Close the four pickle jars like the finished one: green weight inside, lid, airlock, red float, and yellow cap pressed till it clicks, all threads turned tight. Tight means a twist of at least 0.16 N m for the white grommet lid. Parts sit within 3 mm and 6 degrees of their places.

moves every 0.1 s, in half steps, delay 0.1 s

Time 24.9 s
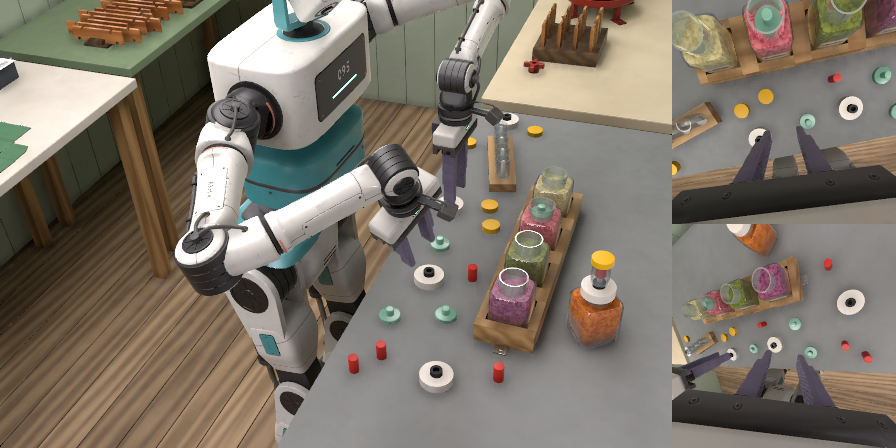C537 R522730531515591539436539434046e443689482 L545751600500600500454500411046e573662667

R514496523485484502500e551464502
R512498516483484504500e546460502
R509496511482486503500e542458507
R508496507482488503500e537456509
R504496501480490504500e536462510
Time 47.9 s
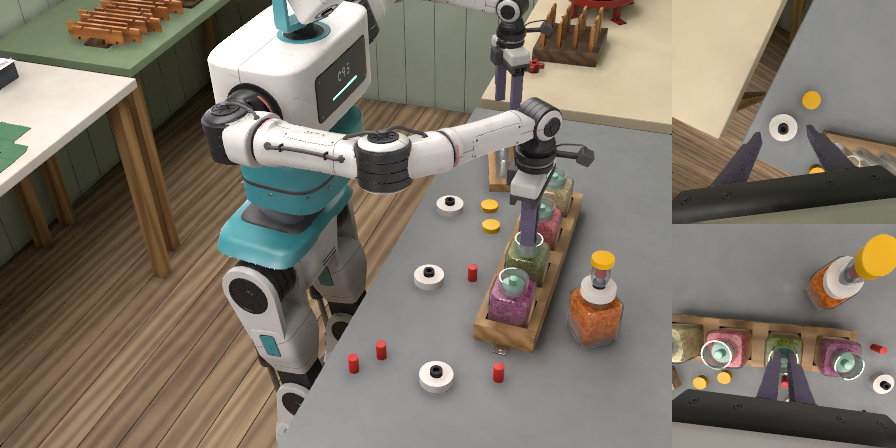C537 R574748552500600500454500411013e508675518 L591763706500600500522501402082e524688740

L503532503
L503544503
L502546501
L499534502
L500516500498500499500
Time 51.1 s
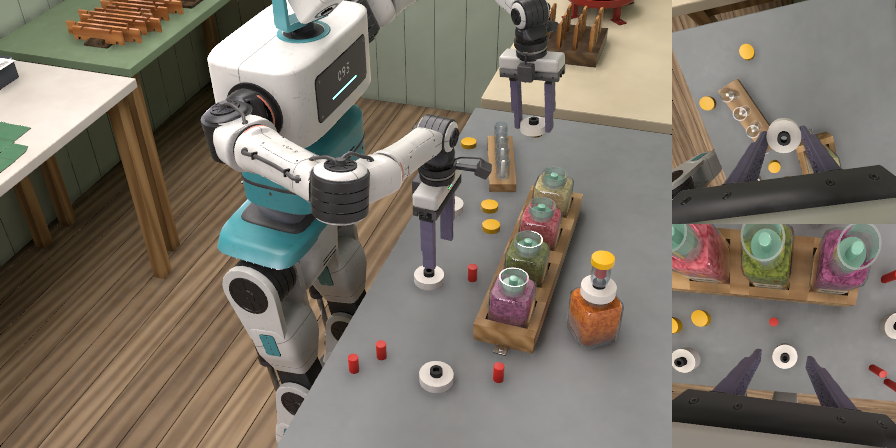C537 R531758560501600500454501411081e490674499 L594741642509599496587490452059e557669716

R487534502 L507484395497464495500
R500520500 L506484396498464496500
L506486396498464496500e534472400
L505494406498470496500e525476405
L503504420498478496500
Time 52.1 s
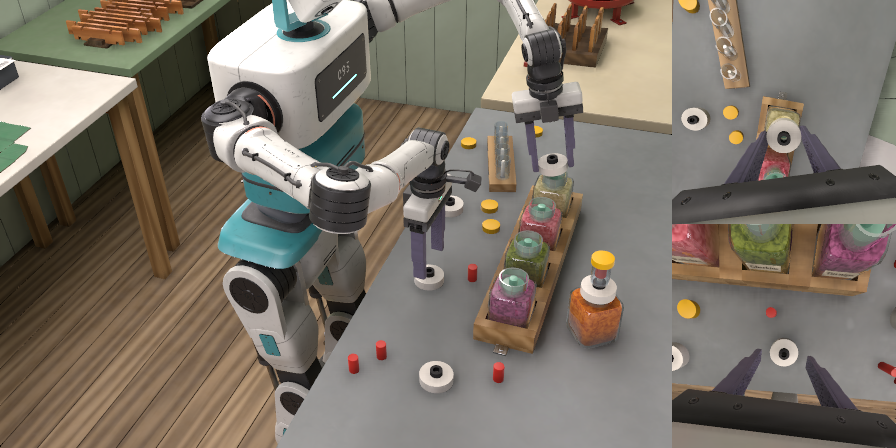C537 R528763561500600500454500411081e490678498 L596741605515599498598484492059e572661679

hold
L502502501
L502510501
L501518498
L501516498
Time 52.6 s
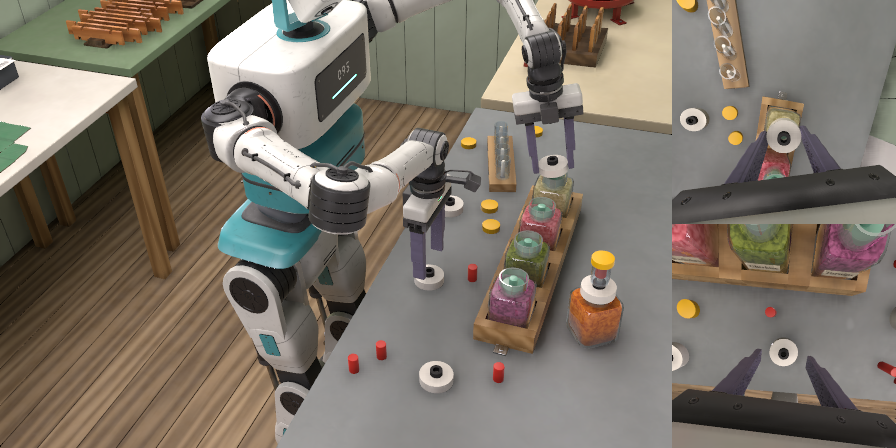C537 R528764560500600500454500411081e490678498 L597743605516599498598484492059e572662679

hold
L503502500
L506500500
L506502500501500508500
L501502498501500520500
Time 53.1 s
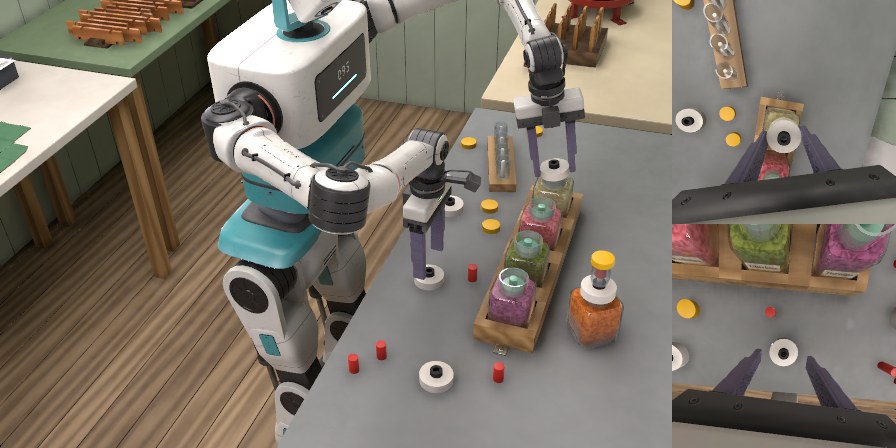C537 R528763560500600500454500411081e490678498 L597744605515599499599485491059e573663678

L503504500503500521500
L500506500502500515500
L500508500501508508500
L500512500500522503500
L500508500500542500500e501502496
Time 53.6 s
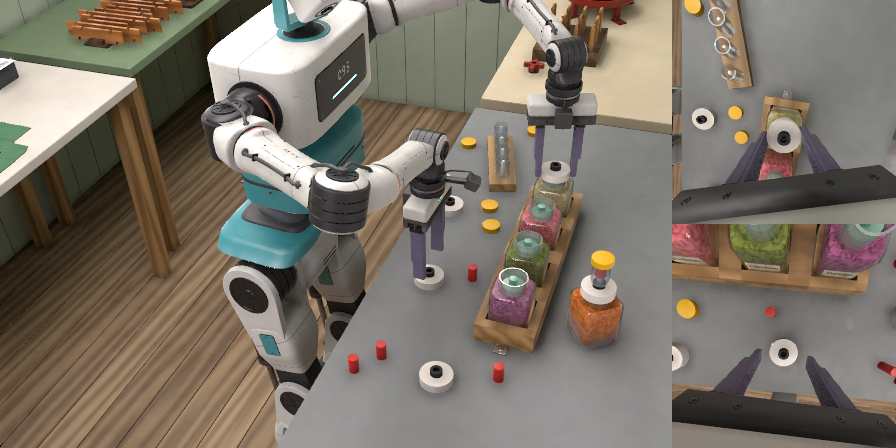C537 R528764560500600500454500411081e490678498 L598746605500600500599500487059e574666675

L500504500500562500500
L500504500500586500500
L500504500500602500500e502508501
L500504500500608500500
L500504500500610500500
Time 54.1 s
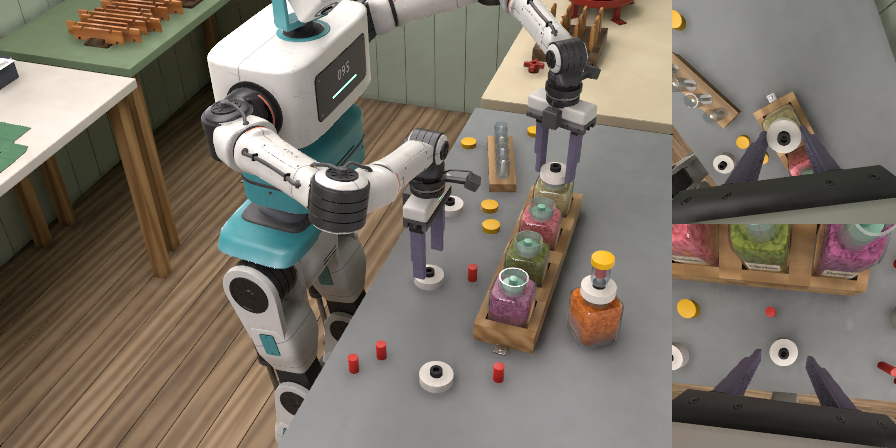C537 R528763560500600500454500411081e490677498 L598747605500600500556500417059e574668675

L500504500500610500500e500506503
L500504500500610500500
L500504500501610498500
L500504500500610500500e500506503
L500504500500610500500
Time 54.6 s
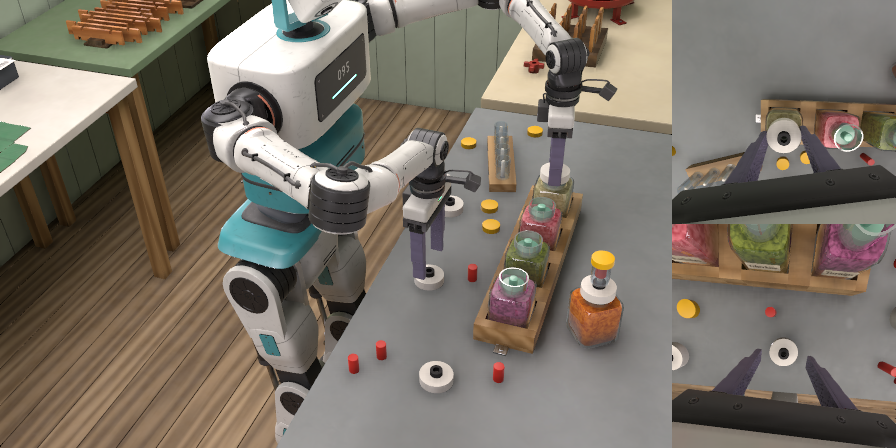C537 R528764560500600500454500411081e490678498 L598747605500600500467500405059e574670676

L500504500501610498500
L500504500500610500500e501506498
L500504497500612500500
L500504497501612498500
L498504499500610500500e501506498
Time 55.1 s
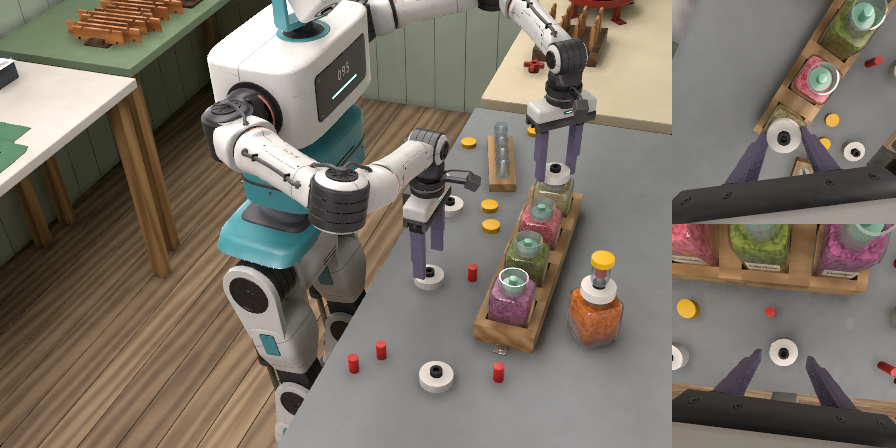C537 R528763560500600500454500411081e490678498 L598747605500600500402500480059e575671676

L498506499500610500500
L498506499498610499500
L498506499500610500500e500504500
L498506499500610500500
L498506499498610499500
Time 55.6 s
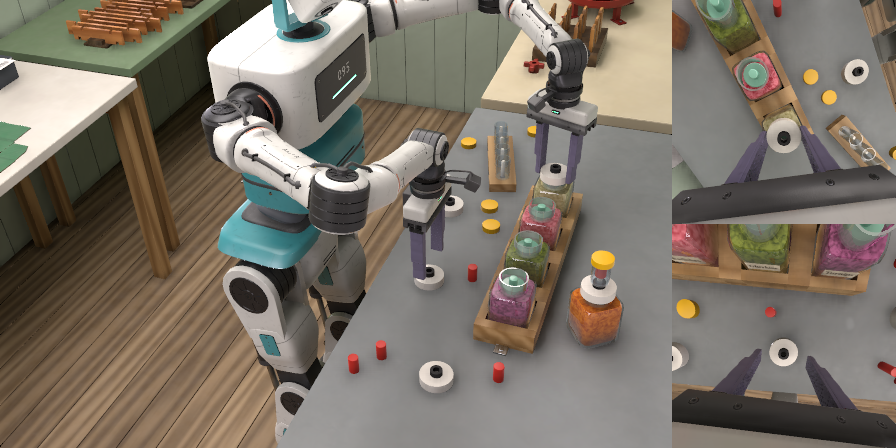C537 R528764560500600500454500411081e490678498 L598747605500600500433500574059e575673676

L497506500500612500500e500504503
L497506500500612500500
L497506500500610500500
L497506500500610500500e500506503
L497506500500610500500
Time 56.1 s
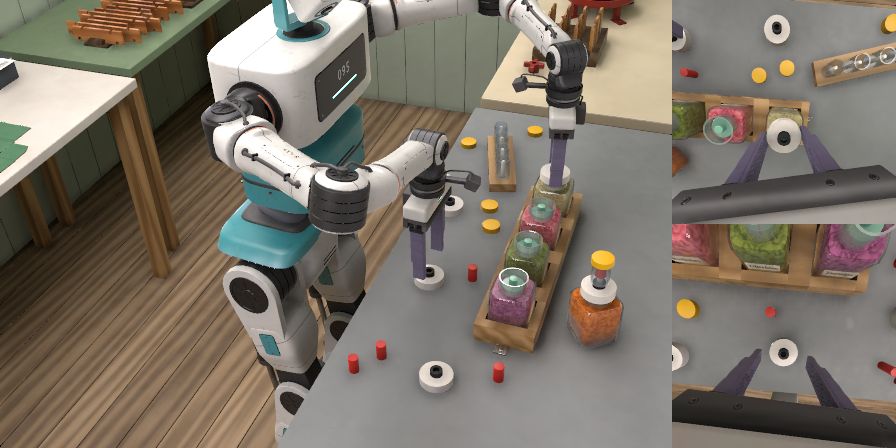C537 R528763560500600500454500411081e490677498 L598747605500600500539500592059e575674676

L497506500500610500500
L499506502500604500500e500500500
L499506502500564500500
L499504502500522500500
L499504502500504500500
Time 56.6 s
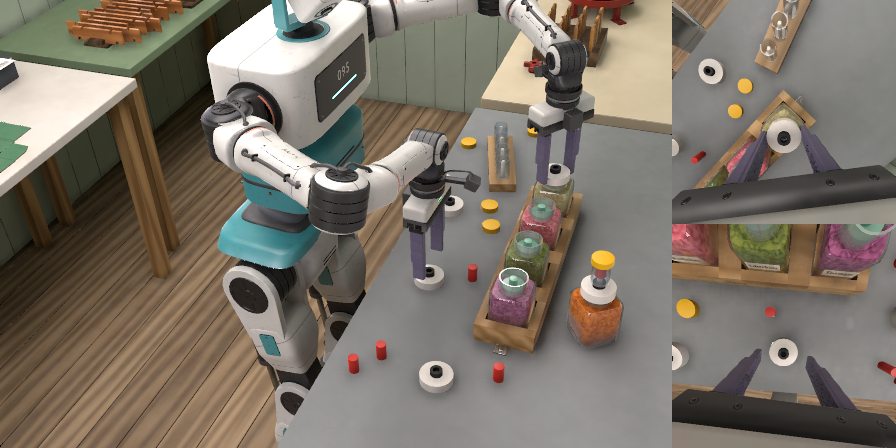C537 R528764560500600500454500411081e490678498 L598747604500600500589500545059e575674676

hold
L500500500
hold
hold
hold
L500500500500500500510
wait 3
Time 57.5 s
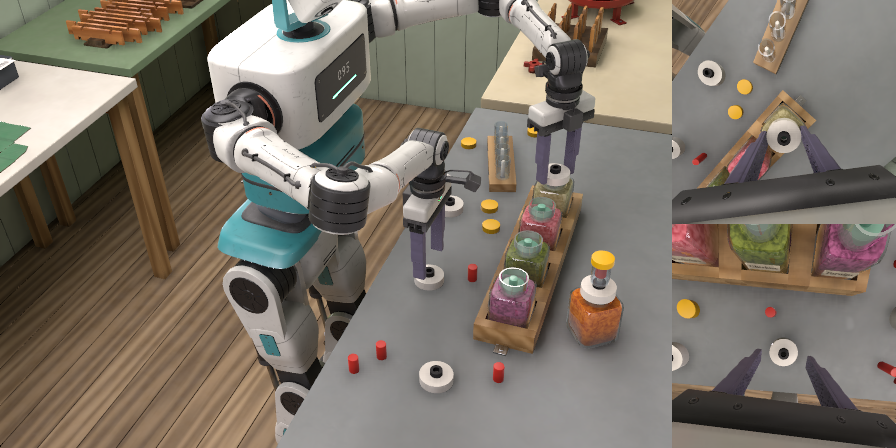C537 R528763560500600500454500411081e490678498 L598747604500600500590500544067e575674676

L500500500500496500500
L500502500500462500500
L499504502500418500500
L499502502500394500500e500498500
L500500500500388500500
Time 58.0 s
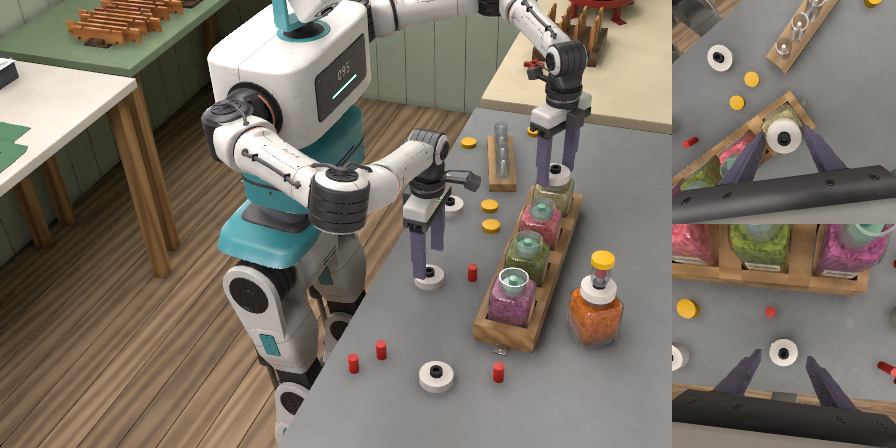C537 R528763560500600500454500411081e490678498 L598748605500600500572500569069e575675676

L500500500500388500500e500492497
L500500500500388500500
L500500500500388500500
L498500499500388500500e500494497
L500500500500388500500
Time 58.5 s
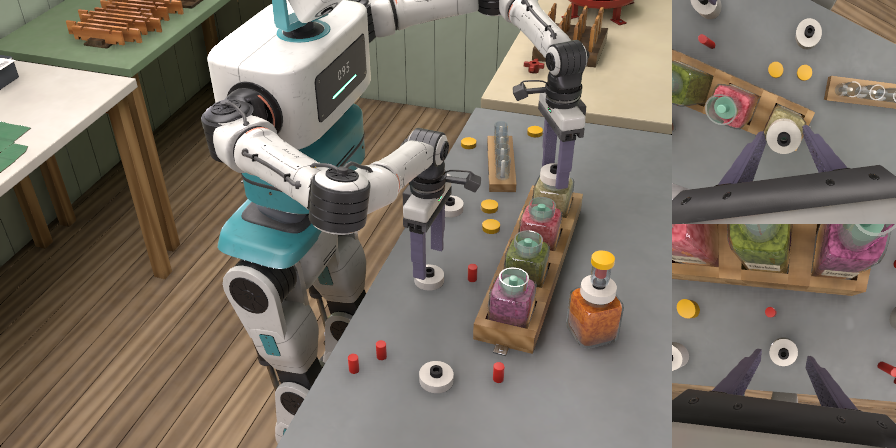C537 R528764560500600500454500411081e490678498 L598748605500600500475500597069e575674676

L500498500500388500500
L500500500500388500500e499492502
L500500500500388500500
L500500500500390500500
L500500500500390500500e498490499
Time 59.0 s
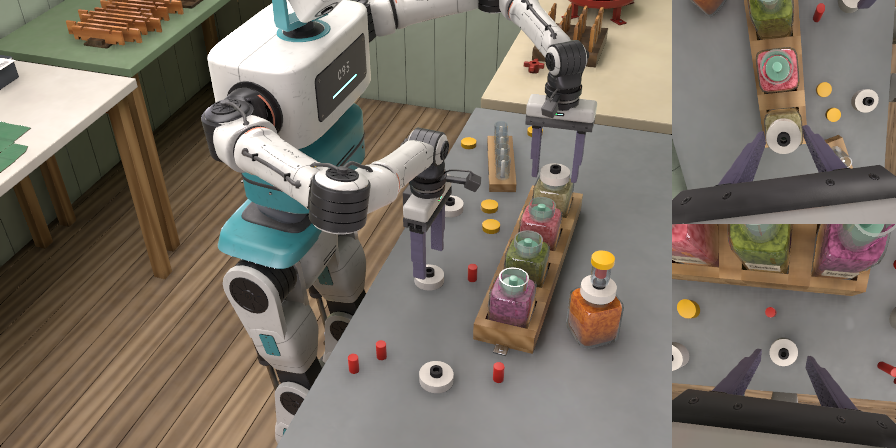C537 R528763560500600500454500411081e490677498 L597748605500600500401500516069e575672676

L500500500500388500500
L500498500500388500500
L500500500500388500500
L500500500499388502500e499492502
L500500500499388502500
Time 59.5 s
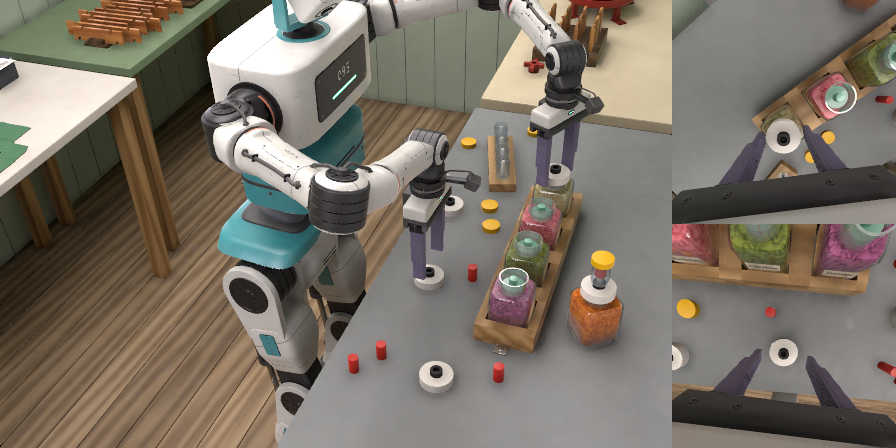C537 R528763560500600500454500411081e490678498 L597748605500600500437500422069e574670675

L500498500500388500500
L500500500500388500500e500490494
L500500500500392500460
L500500500500426500460
L500500500500470500460
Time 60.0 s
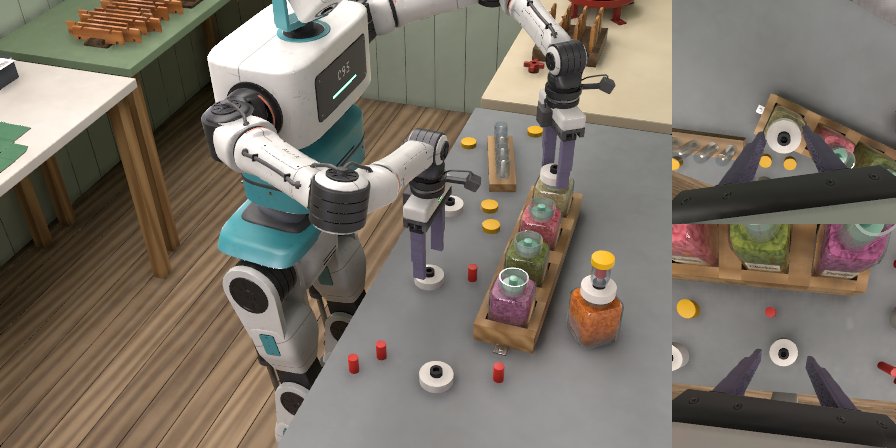C537 R528763560500600500454500411081e490678498 L598747605500600500526500403069e574668675

hold
L500500500500500500490
L500500500500500500490
L500500500500504500490
L500500500500538500500
L500500500500580500500e500504503
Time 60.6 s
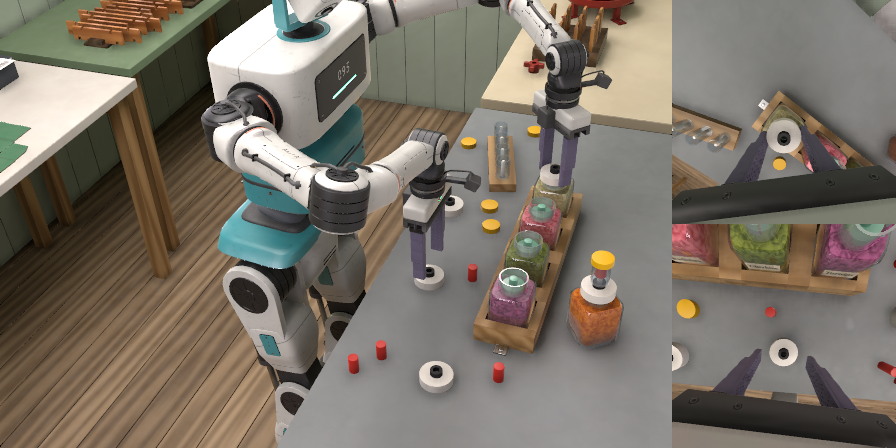C537 R528764560500600500454500411081e490678498 L598747605500600500534500406059e574669675

L500500500500604500500
L500500500500608500500
L500500500500608500500e501506498
L500500500500610500500
L500500500500610500500e500500500
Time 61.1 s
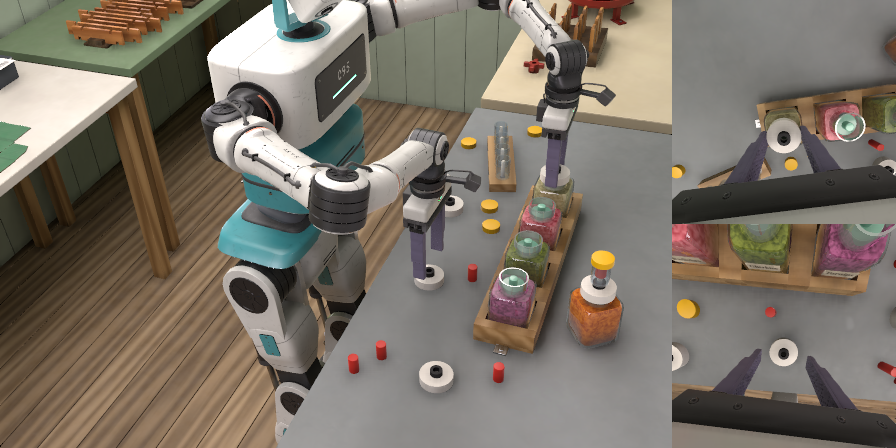C537 R528764560500600500454500411081e490678498 L598748605500600500451500413059e574670676

L500500500500610500500
L500500500500610500500
L498500499500610500500
L498500499500608500500e500502500
L498500499500608500500
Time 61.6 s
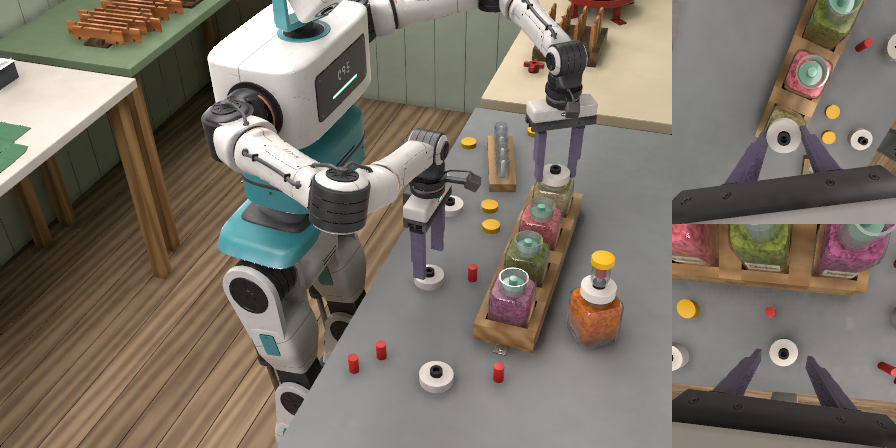C537 R528764560500600500454500411081e490678498 L598748605500600500400500498059e575672676

L498500499500610500500
L498500499500610500500e501506498
L498500499500610500500
L498500499500608500500e500500500
L497500500500590500500
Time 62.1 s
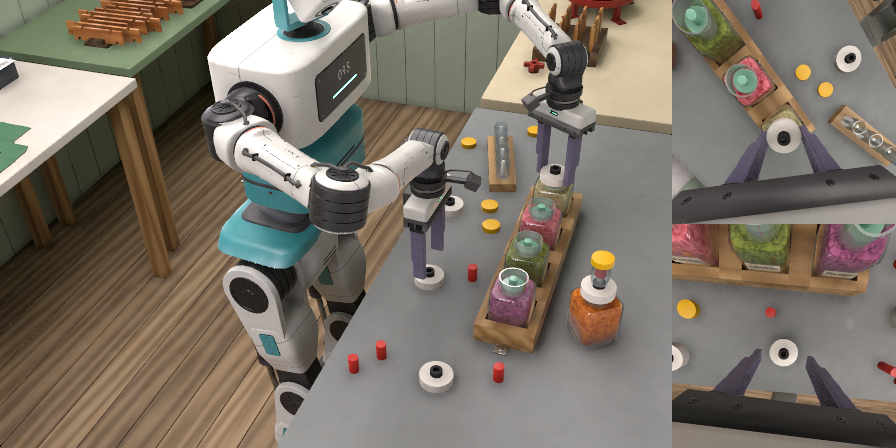C537 R528763560500600500454500411081e490677498 L598748605500600500447500585059e575673676

L497500500500566500500
L497500500500554500500
L498500499500552500500
L498500499500552500500
L497500500500552500500e500498500
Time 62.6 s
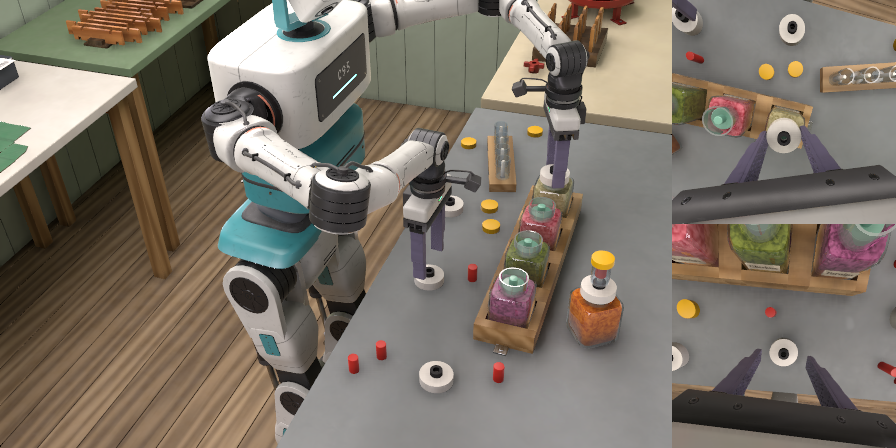C537 R528764560500600500454500411081e490677498 L598748605500600500509500600059e575674676

L498500499500542500500
L498500499500528500500
L500500500500492500500
L500500500500482500500
hold
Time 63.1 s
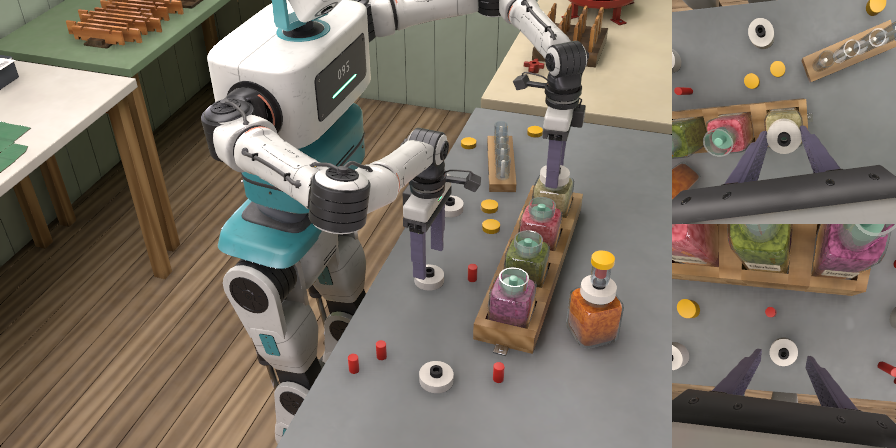C537 R528764560500600500454500411081e490677498 L597748605500600500533500595058e575674676

hold
hold
L501500498500516500500
L501500498500532500500
L500500500500540500500
L500500500500544500500
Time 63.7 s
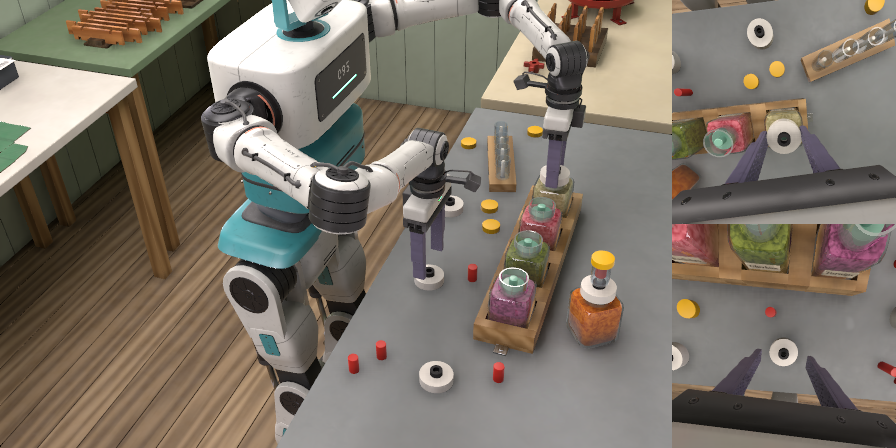C537 R528764560500600500454500411081e490677498 L598748605500600500539500592058e575675676

L497500500500534500500
hold
hold
R500516500
R500532500
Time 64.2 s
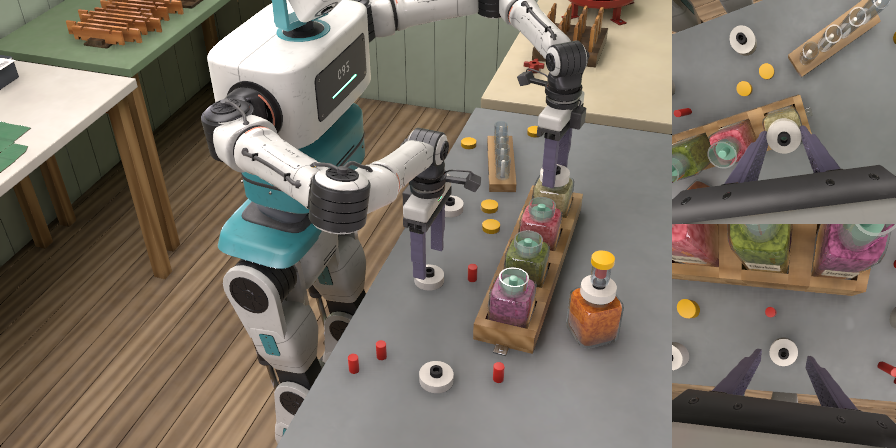C537 R528764560500600500454500411081e490678498 L598748605500600500555500584058e575675676

R500542500 L500500500500506500500
R500544500
R500532500
R500518500500500500460 L500500500500506500516
R502506501500500500460
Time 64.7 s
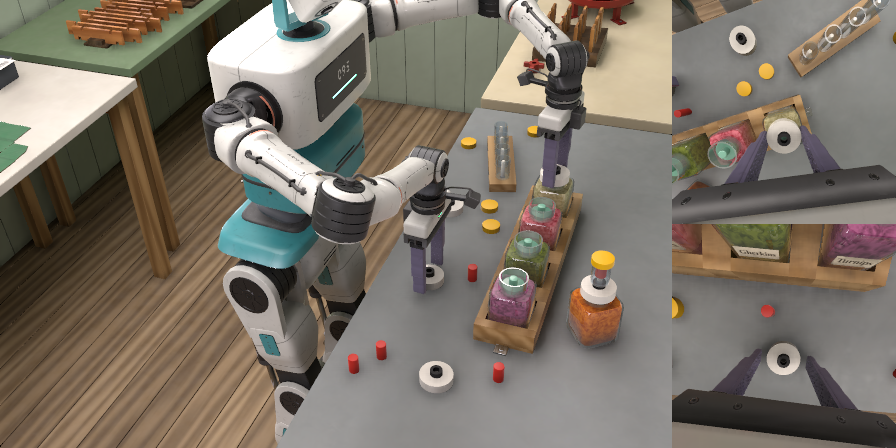C537 R528774560500600500454500411081e491683499 L598748605500600500555500583058e575675676

R500502500500500500460
R500500500
hold
R500500500500500500460
R500496500500500500490 L500498500
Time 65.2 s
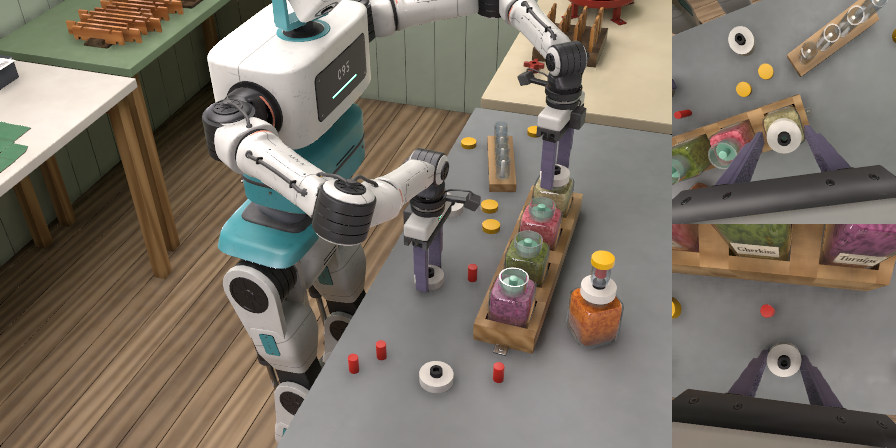C537 R528774561500600500454500411058e491684499 L598748605500600500557500582074e575675676

R500482500500500500490 L500488500
R503464500500498500490 L500478500
R510444498497492500500 L500466500e498480499
R522432496496484502500 L496460502500496500500e497478503
R543426493495476503500 L475472507500476500500e497484513
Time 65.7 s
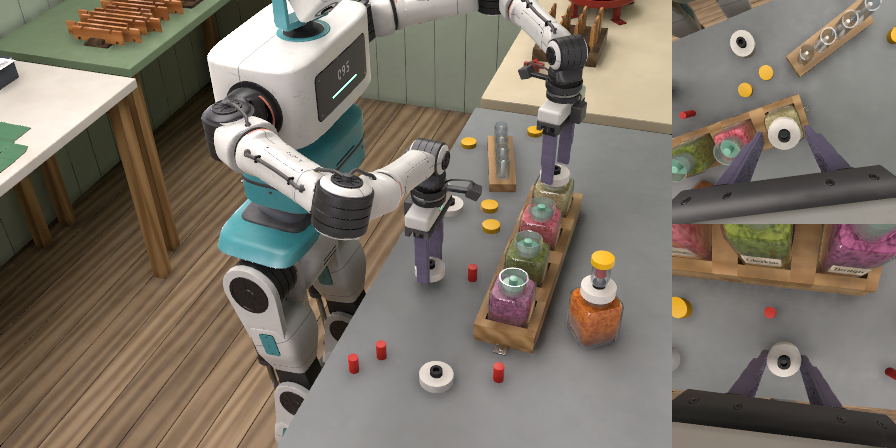C537 R529767560500600500457500410058e491680499 L598744605500600500557500582074e575673676

R560428489493470502500 L451494513500452500508e495488524
R573434486493468502500 L436512519500428500500
R581440486492468501500 L426520521499410502500
R586446487492468501500 L423526521500404503500
R587450485492468501500 L425528519500402503500e496504520
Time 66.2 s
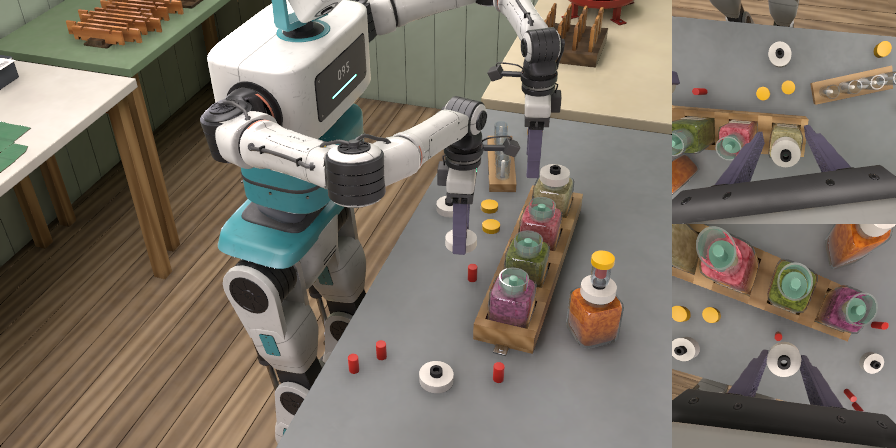C537 R548747557499600493485493401058e500669508 L582743609500600500500500600082e573671684

R588452484490468499500 L425528519502402501500e497502516
R588458484491470498500 L425528522500402500500e496500517
R581480486493474496500 L425530522500402500500
R569502488494480498500 L425530519499402502500
R541520493497488497500 L428532519500404503500
